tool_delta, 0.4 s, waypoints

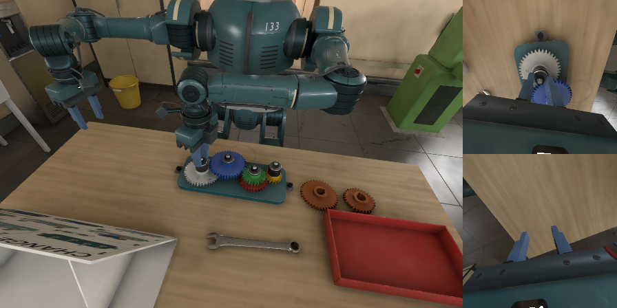R -387 382 525, 0 100 1, -40 1 -92, 46. L -69 426 423, 0 100 0, 48 -1 88, 24. Base. Camera 502, 2 69 72, 100 -3 0

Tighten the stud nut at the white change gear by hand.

R500500500 L500500500500500396500 B499500500
